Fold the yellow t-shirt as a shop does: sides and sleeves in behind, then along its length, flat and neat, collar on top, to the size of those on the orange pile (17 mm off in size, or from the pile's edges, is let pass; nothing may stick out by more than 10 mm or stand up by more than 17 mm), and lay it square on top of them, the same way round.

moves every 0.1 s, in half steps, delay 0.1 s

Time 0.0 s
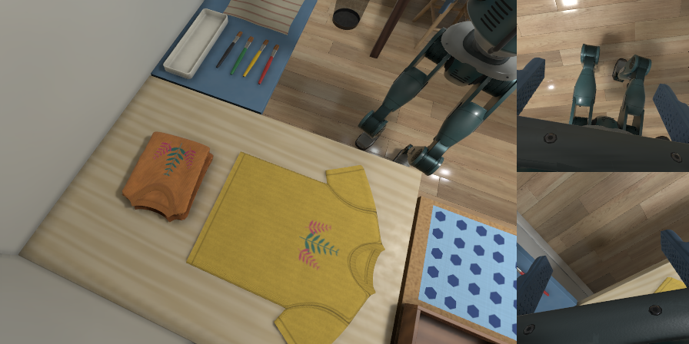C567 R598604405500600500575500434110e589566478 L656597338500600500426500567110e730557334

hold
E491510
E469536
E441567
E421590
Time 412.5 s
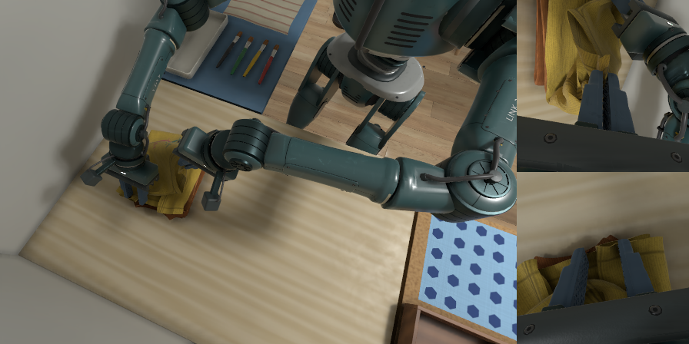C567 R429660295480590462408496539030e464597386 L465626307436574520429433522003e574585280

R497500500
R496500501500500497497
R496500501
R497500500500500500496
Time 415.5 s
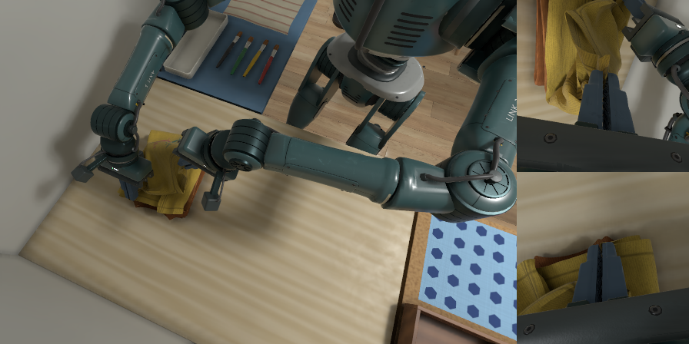C567 R427658296484591461408500538002e464597387 L465626307436574520429433522003e574585280

hold
hold
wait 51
R504498501501496499500
R507496501500492497500
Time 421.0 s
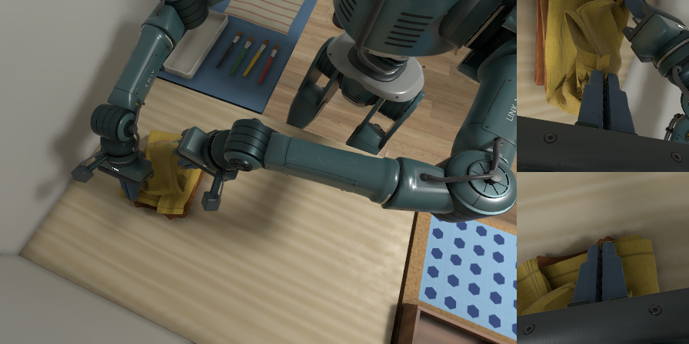C567 R428657296484591461407500538002e464597387 L465626307436574520429433522003e574585280

R508496500497490494500
R511498500497488494500
R513500501497488494500
R514500500497488494500
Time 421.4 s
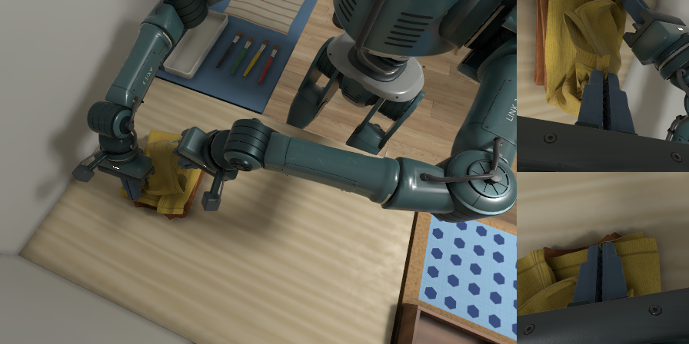C567 R429657296490591459405504532002e463597387 L465626307436574520429433522003e574585280

R514502500499488493500
R513504499500488494500
R511506500500490497500
R510508501499492499500
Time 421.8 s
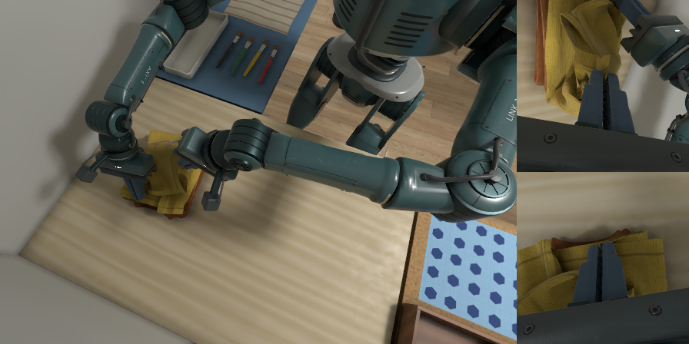C567 R432657296498590457403508522002e463598388 L465626307436574520429433522003e574585280

R508508503500494500500
R507508501500496500500
R504508501
R501506501500498500500
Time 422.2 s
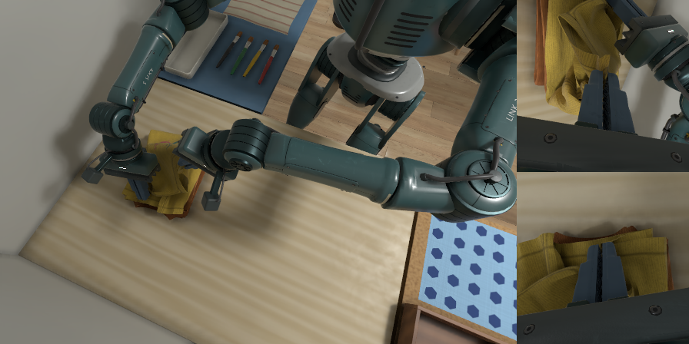C567 R434659296500590457402508519002e463599389 L465626307436574520429433522003e574585280

hold
hold
hold
R503500497501500499510
R506500497501500499514
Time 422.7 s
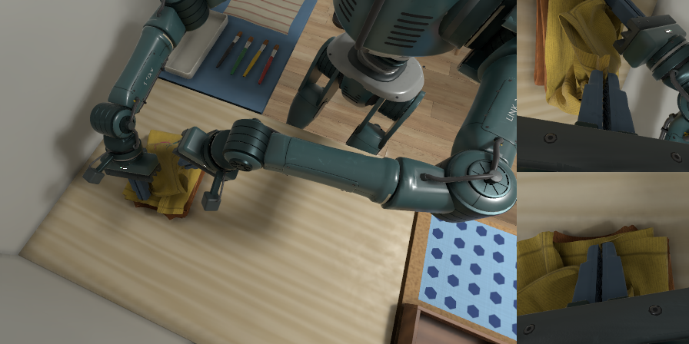C567 R434659296500590457402508518002e463599389 L465626307436574520429433523003e574585280

R506498497
R504498499500500500504
R504498499
R504496499
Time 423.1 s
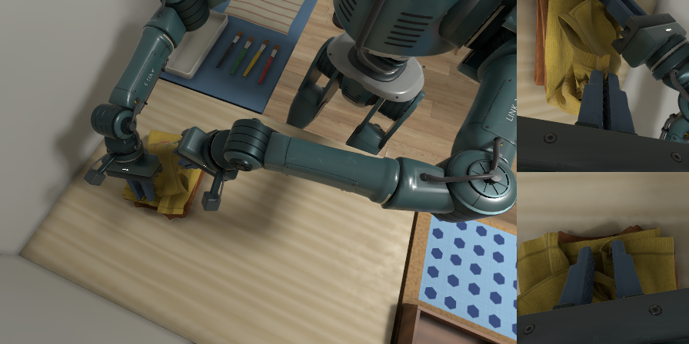C567 R435659296500591458402509518019e463599388 L465626307436574520429433523003e574585280

R508494497
R510492496
R510488496
R507484496499500499503
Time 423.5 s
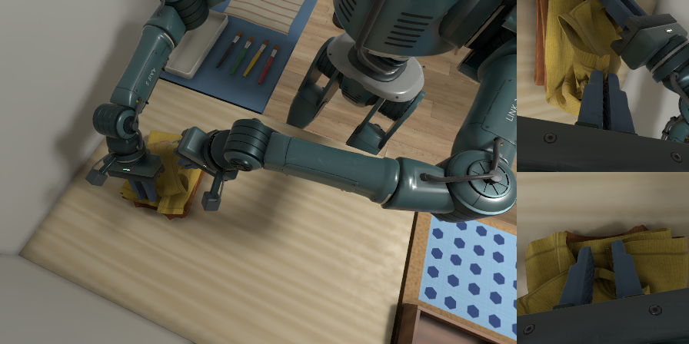C567 R437658295500591458402509518019e463599388 L465626307436574520429433522003e574585280

R500478497494500494500
R493472499490498487506
R487470501486496480500
R486470503485494479506
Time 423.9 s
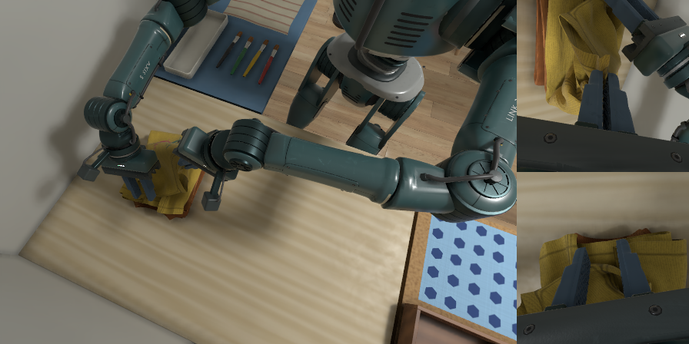C567 R437652295506588453403516517028e462598389 L465626307436574520429433522003e574585280

R486472508482492479500
R487476510485490479504
R490484510487490482500
R496490504489490486500
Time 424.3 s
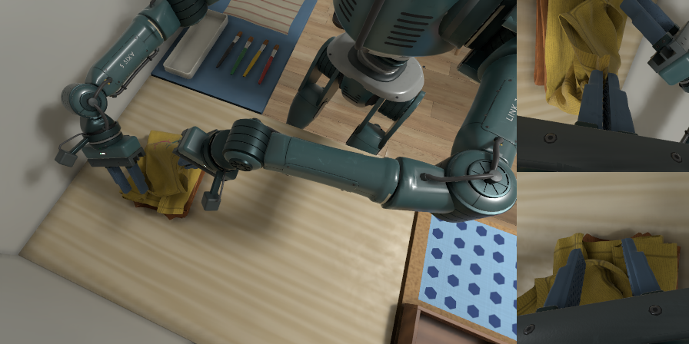C567 R434647296523580444406533508038e462598390 L465626307436574520429433523003e574585280

R497496503494494491500
hold
hold
hold
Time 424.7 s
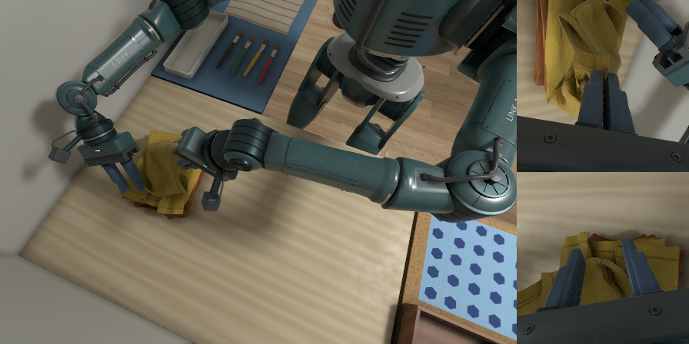C567 R433646297529576442408538503038e463598388 L465626307436574520429433522003e574585280

R499498504500500500503 L499502499
R496494507500500503507 L500504497
R494490508 L500506494501500501500
R494486511500502503504 L500506492
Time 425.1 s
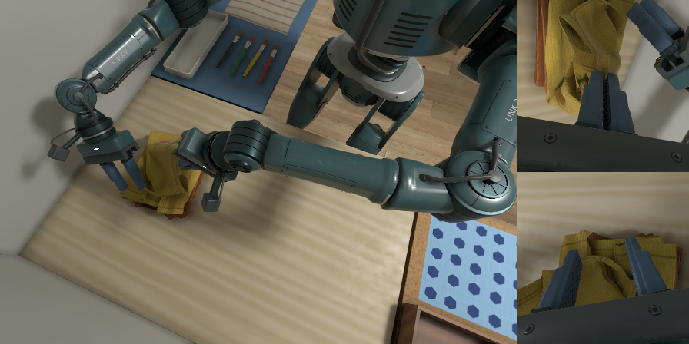C567 R433645298528576442407537503045e463598389 L465627307436574520429433522003e574585280

R494486511 L499508490
R493486513500502500505 L499510493
R493486513501502501500 L497510492500500503500
R493486513500502503505 L496510490
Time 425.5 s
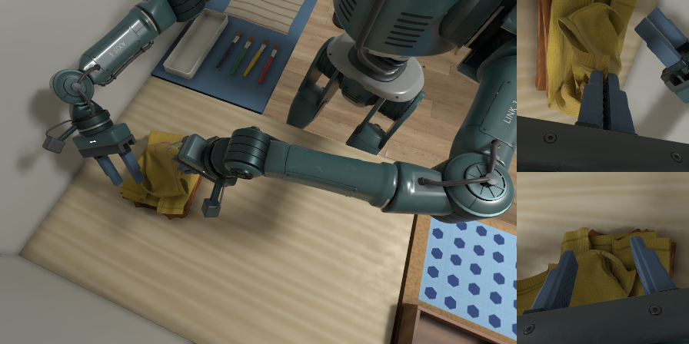C567 R431642300527577442407536504054e461597393 L465629305435573521430432522003e574586280

R496486513500502503500 L496510490
R496488513500502503506 L494510494501500501500
R496488513 L493512493
R494486514499502501506 L493512490501500501500
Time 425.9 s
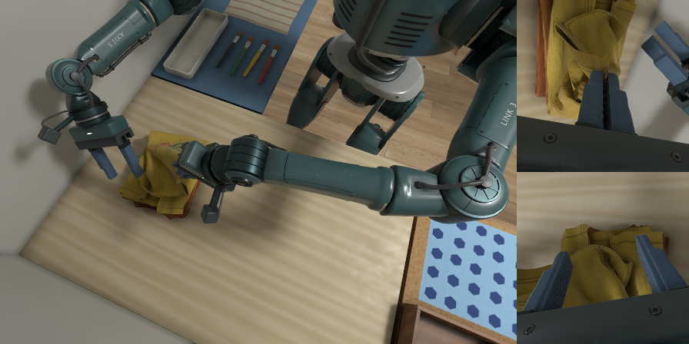C567 R430639303524577441406534506065e459596397 L464631303434572521431431522003e574588280

R496486513500502503500 L492512491501500504500
R494488514500502503507 L492512491
R496488513501502501500 L492514491500500503500
R494488514501504501505 L490514490500500503500
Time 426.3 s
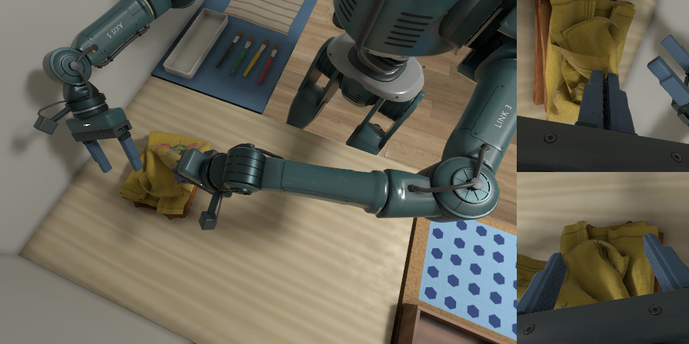C567 R429636306522578441406532507078e458596401 L462633301432570521433429521003e574591281

R497490511 L490514490501500504500
R496492510499502501500 L490510493
R497492506 L493508496
R499496504 L494504497
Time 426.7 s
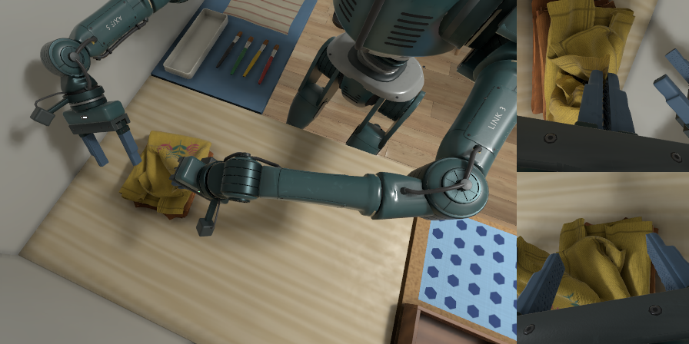C567 R428634308520578440405531509083e457595405 L460636299431569522435427521003e573594282

R500498503501500501500
L500502500501500501500
hold
hold
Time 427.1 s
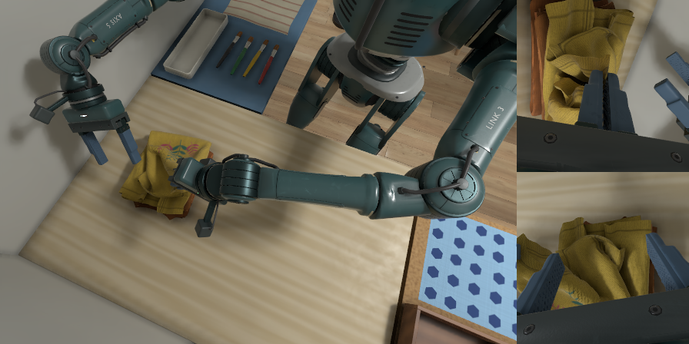C567 R428634309519578441405530509083e456595405 L459637299430568522435427520003e572594283

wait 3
R504502496500496503497
R510506493501492504490
R516512487503488506500
R520516486501484507493
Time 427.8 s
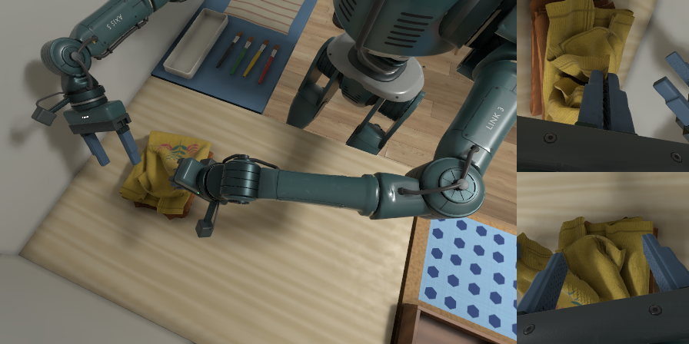C567 R429634308520579441405529507076e457595405 L459637299430568522435427520003e572594282

R521518485501482510500
R520518486504482510492
R520518486504482510500
R521518487503484508494
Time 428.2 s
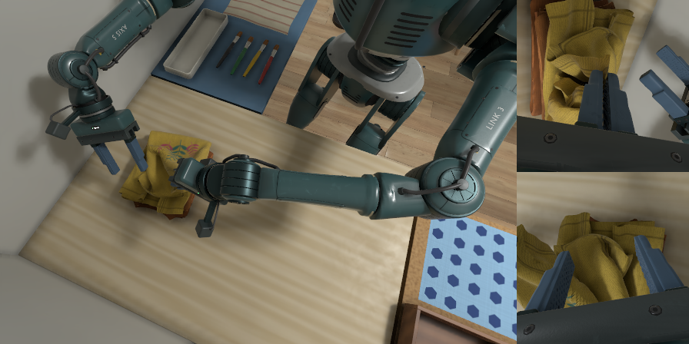C567 R433638305521581445403523497062e458595400 L459637299430568522435427520003e572594282

R521518487501484510500
R521518487503484511495
R521518487503484511500
R523518486503484511495
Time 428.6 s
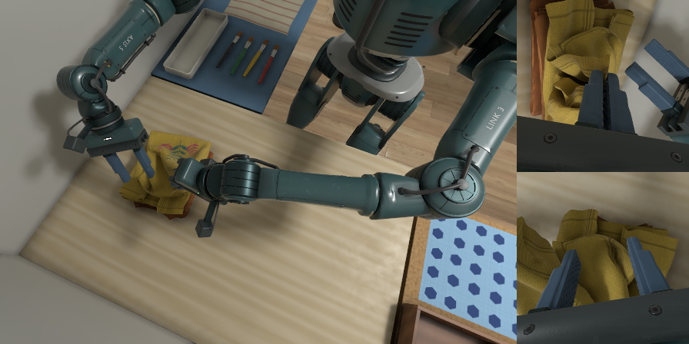C567 R438642302522584450403516484047e459596397 L459637299430568522435427520003e572594282

R521518487503484511500
R520520489503484511496
R518522490503484511500
R516524493503486511500
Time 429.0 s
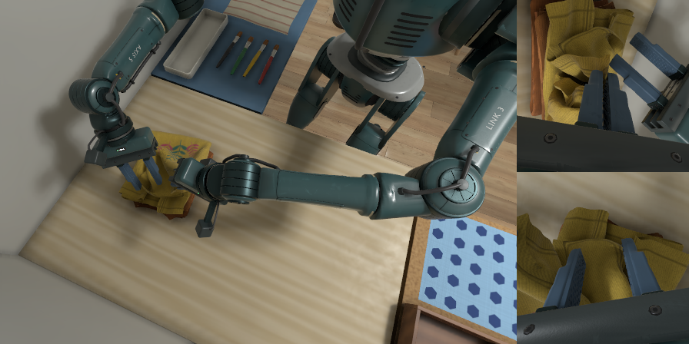C567 R442646299520587454404508472038e460597394 L459637299430568522435427520003e572594282

R514522494500492508500
R511520497497496506500
R507518499499498504500
R504512499500498503497
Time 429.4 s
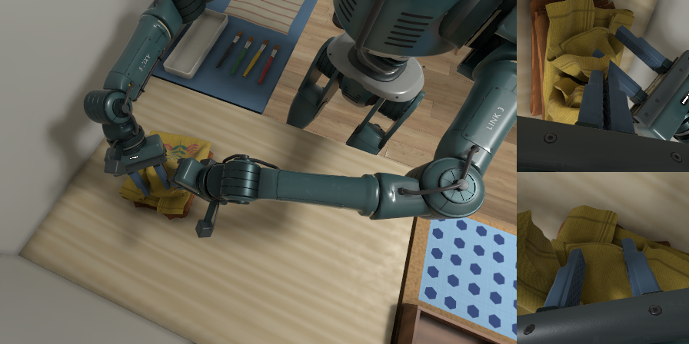C567 R445650298518588456406502466038e461598393 L459637299430568522435427520003e572594282

hold
R500502500
hold
hold
hold
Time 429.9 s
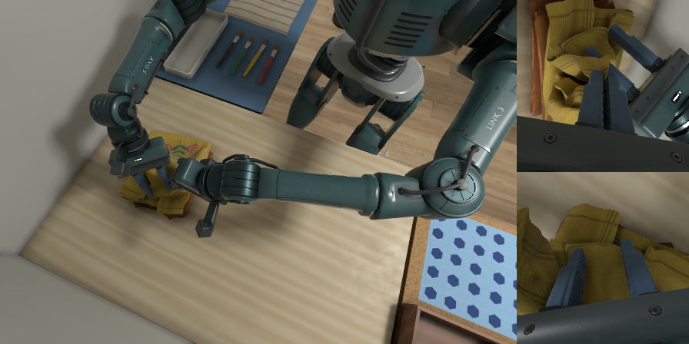C567 R446652298517588456406500465035e461599393 L459637299430568522435427520003e572594282

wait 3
R501502499
R501506496
R501510496
R500512497
R500512500
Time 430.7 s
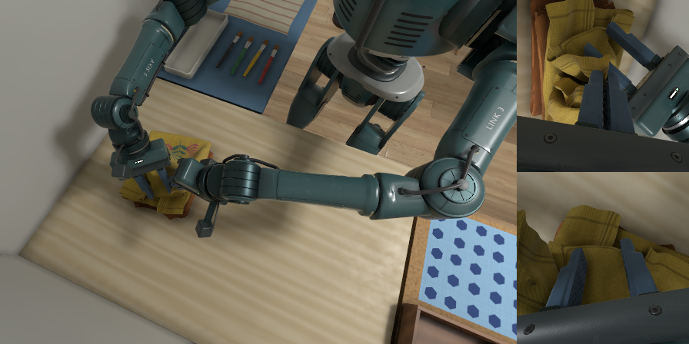C567 R446654297517588456406500465035e462600392 L459637299430568522435427520003e572594282

R500510500
R500510500
R500510500
R500508500
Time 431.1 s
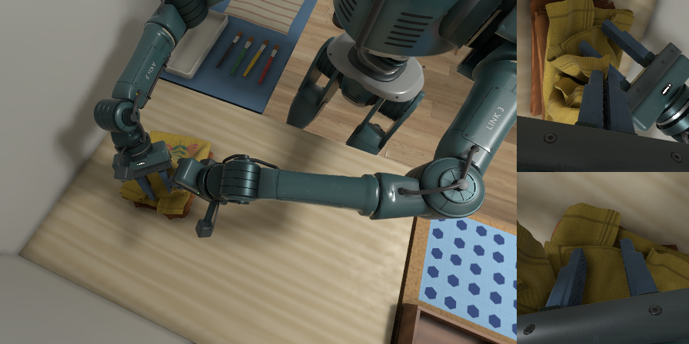C567 R446656297517588456406500465035e462601392 L459637299430568522435427520003e572594282

R500506500
R500506500
hold
R501504499
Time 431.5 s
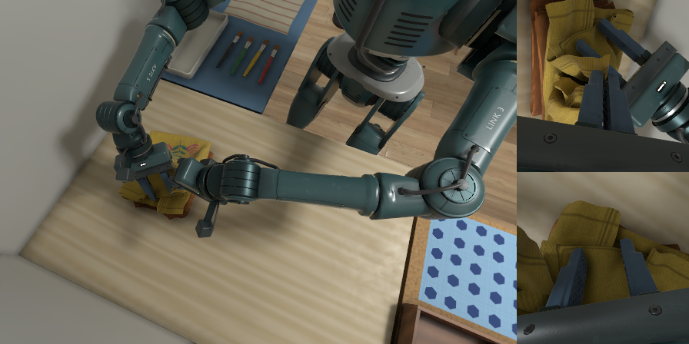C567 R446657297517588456406500465035e462601392 L459637299430568522435427520003e572594282

hold
R500504500
R500504500
R500504500
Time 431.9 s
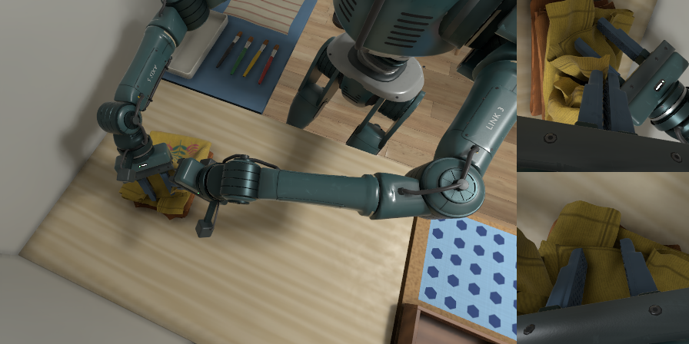C567 R446658297517588456406500465035e463602392 L459637299430568522435427520003e572594282

R500504500
R500504500
R500504500
R500504500
